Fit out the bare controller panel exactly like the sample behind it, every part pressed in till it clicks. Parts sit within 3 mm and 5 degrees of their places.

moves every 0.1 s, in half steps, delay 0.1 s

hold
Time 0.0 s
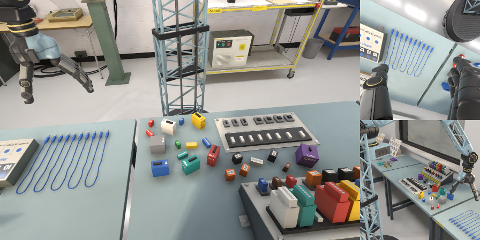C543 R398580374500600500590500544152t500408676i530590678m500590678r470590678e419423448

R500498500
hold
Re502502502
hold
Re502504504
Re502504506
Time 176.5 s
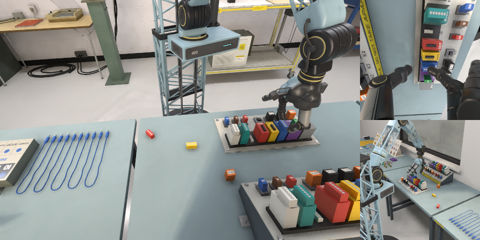C543 R589612364508599508489493599037t500468676i530622659m500529678r470622660e548463433

R413508446501502488500i500502498r500504496e420516460
R430512457502500492500i500505496e412518460
R440512461500500492500e412520462
R442512461500500492500i500503497e410522464
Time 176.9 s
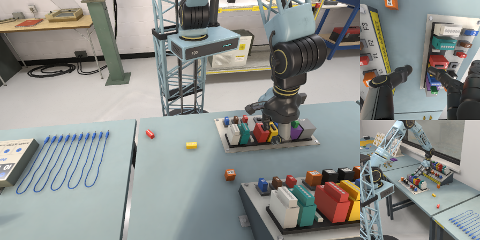C543 R573614353515598509489492599037t500469676i530623658m500529678r470621660e532465425

R438514461500500492500e404528465
R434518461502500492500e400536463
R432522457502502490500e396542465
R430526455502502490500r500505496e390550465
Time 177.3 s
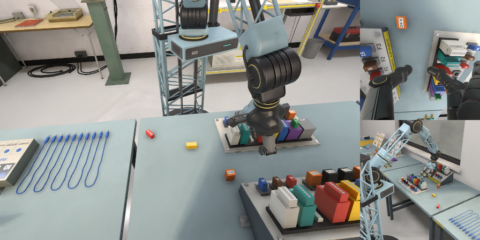C543 R560617345520597510489492599037t500469676i530625657m500529678r470621660e513471418

R424530452500502490500e384560466
R426532452500500490500r500503497e388566469
R434532457500500490500e401564477
R450530468500500492500e423556482
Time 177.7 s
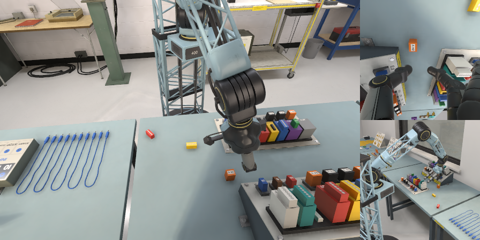C543 R546622335527596510489493599037t500469676i530625656m500529678r470625657e491482411

R465526478500502494500e445544487
R477520487e464532492
R488518493e476526493
R496514496e482520495
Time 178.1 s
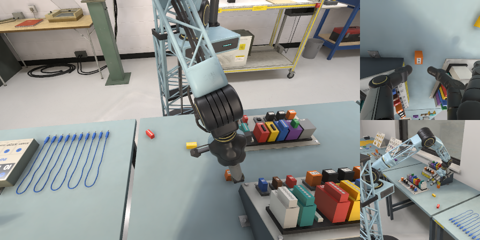C543 R539627331530595510489493599037t500469676i530625656m500529678r470625656e479492408

R498512500500500500500e484516495
R500506500e488512497
R502502502
hold
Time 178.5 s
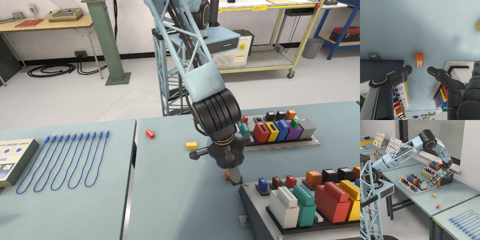C543 R539629331530595510489493599037t500469676i530625656m500529678r470625656e476495407

hold
hold
R500514500500498500500t500503500m500498500e488516495
R500526502t500506498i500498502m500492498r500498502e476532491
R500538502500498500500t500501500i500500501m500500501r500499501e469544487
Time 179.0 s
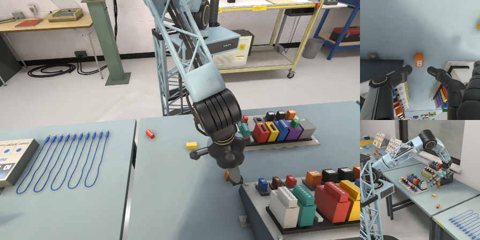C543 R539630331530595510489493599036t500469676i530625656m500528678r470625656e475496407

R500536500t500503500m500497500e469544489
R502526500t500499501m500502501e476536491
R500516500e482522497
Re490510498
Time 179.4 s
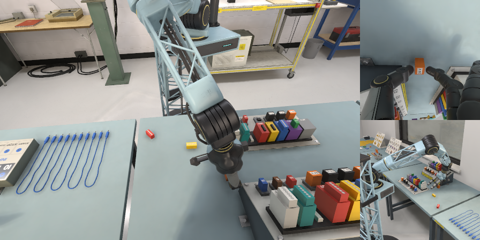C543 R539637331530595511488493599030t500472676i530624658m500525678r470624657e469505405

hold
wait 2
Rt500504500m500497500
Rt500505500m500493500
Rt500505500m500495500
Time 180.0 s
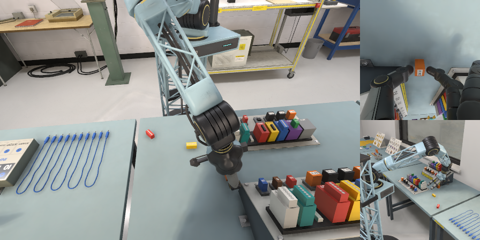C543 R539638331530595510488493599031t500472676i530623658m500526678r470624657e468506405

Rt500505500m500495500
Rt500502500m500495500
Rt500511496i500499500m500482493r500497502
R500500500t500522490i500496503m500466483r500493506
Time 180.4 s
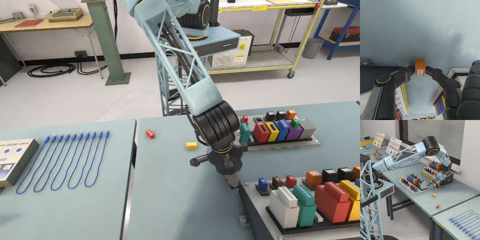C543 R539638331530595510488493599021t500476676i530623658m500520679r470624658e468506405

Rt500530485i500493506m500457474r500492506
R500488500i500494505m500459476r500492506
R500470500t500530485i500495504m500456474r500492506e482496511
R504442508t500531485i500495503m500455473r500492505e477482521
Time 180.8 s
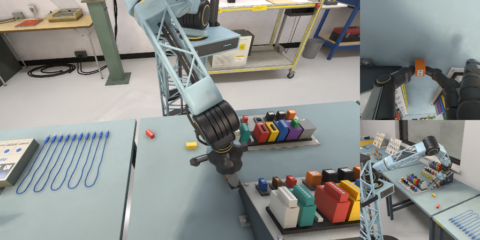C543 R539636331530595510488493599017t500478675i530614666m500519677r470615665e468506405

R511420521i500496503r500492505e485458531
R528408541i500497502r500492505
R543412564i500495503r500492505
R556430581i500498501r500492505
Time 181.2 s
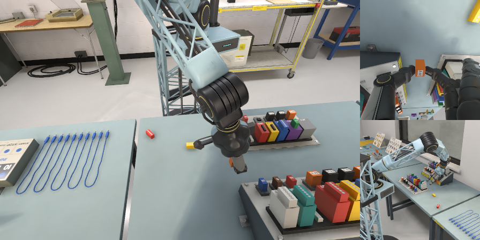C543 R543621337530595510488493599017t500479675i530609670m500519677r470605671e465498411

R563446593i500498501r500493504
R569460601i500497502
R569474605
R571488605
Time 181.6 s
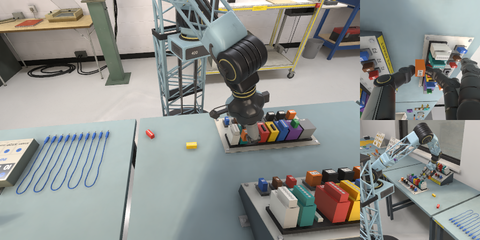C543 R555610356529595510488494599017t500479675i530605672m500519677r470597676e469482420

R571500605
R571512605i500501499
R569522605
R567532599i500500499
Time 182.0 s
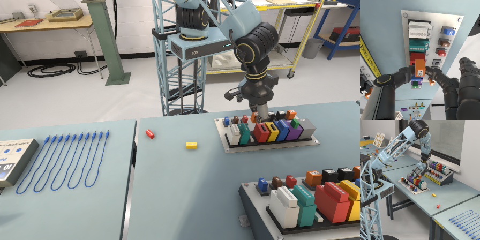C543 R569611377529595510488493599017t500479675i530603673m500519677r470597676e477473425

R565542593i500498501
R556546581t500530485i500496502
R543546564i500495502
R528540545
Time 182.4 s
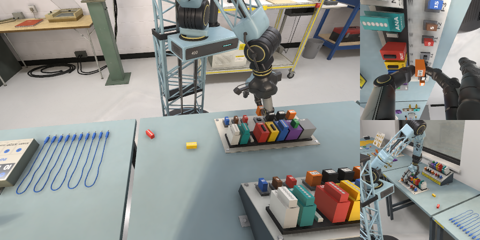C543 R581620395529595510488493599017t500479675i530601674m500519677r470597676e489470423

R517534529i500496501
R511528518i500497501
R506524508
R502518502
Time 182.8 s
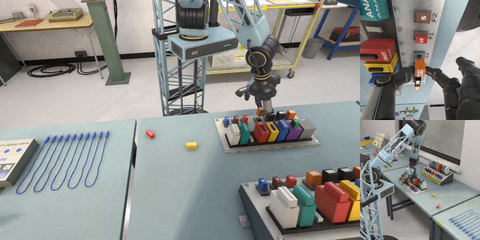C543 R585627400530595510488493599017t500479675i530596676m500519677r470597676e496471420

R500512500
R500506500
R500504500
R500504500
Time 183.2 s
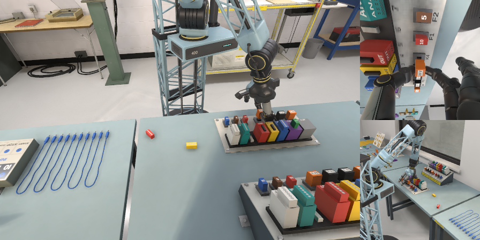C543 R585629400530595510488493599017t500479675i530595676m500519677r470597676e497473418

hold
hold
hold
R500508500
R502516500502502500500
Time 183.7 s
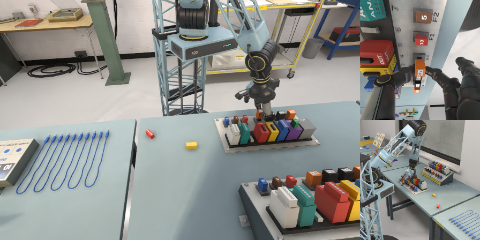C543 R585629400530595510488493599017t500479675i530595676m500519677r470597676e498473418

R502518500
R502514500
R500514500
R500516500
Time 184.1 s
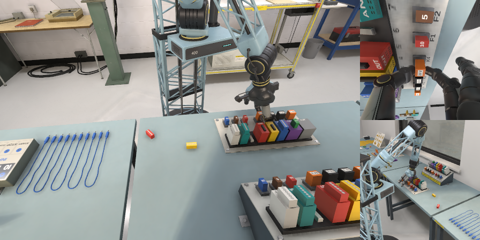C543 R586633400530595511489492599017t500479675i530595676m500519677r470597676e498475416

R498520500
R498524502
hold
R498514502
